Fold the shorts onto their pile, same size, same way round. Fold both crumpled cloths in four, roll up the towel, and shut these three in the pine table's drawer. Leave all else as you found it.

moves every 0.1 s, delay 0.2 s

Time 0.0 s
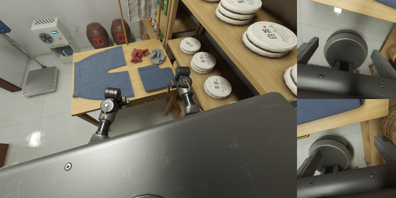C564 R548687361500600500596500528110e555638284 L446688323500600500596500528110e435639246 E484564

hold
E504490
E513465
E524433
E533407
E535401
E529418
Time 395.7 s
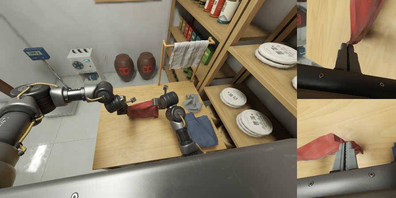C555 R509663353477586545597518516002e548643260 L457663347507587548512547413002e392583307 E491554

R503521478498499502500 L503520477
R503520479498499502500 L502520477501499499500
R502521479 L502520478
R501520479 L501521478e498514491
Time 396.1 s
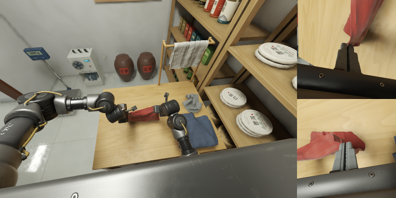C555 R510671344475587543597520517002e547644250 L458670338507587549513548413002e392590303 E491554

R502521480 L502521477
R503520481 L503520477
R503520481 L504520477
R502520480e516500482 L503520477
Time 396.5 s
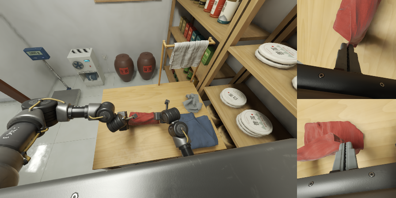C555 R511677338474587542597520516002e551645244 L459677331507587549513548413002e392595301 E491554

R502520480e517499483 L502521476
R502520481e516499485 L502520477
R502518484e512498487 L502517480
R502515486e509499489 L503514483
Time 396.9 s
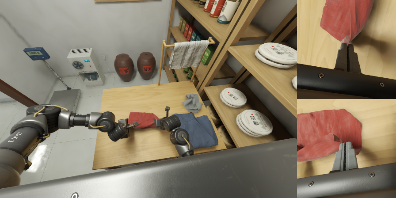C555 R512686330474587542596520516002e558644236 L460686321507587549513548413002e392601296 E491554

R501510490e505499491 L502510487
R500507493e504499494 L501508491
R500504497e502499497 L500504495
R501502499e501500499
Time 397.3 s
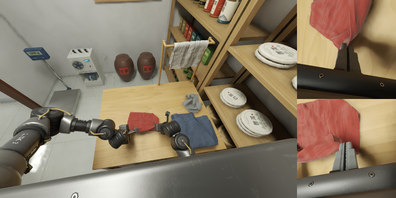C555 R512690326474587542596521516002e561644233 L461690316507587549513548413002e392603295 E491554

Re500500499
hold
hold
hold
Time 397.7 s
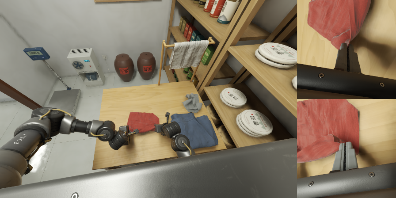C555 R513691325474587542596521516002e561644232 L461691315507587549513548413002e393604295 E491554

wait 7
Re507501504
Re515501508
Re520500512
R500500501499500501500 L500498502
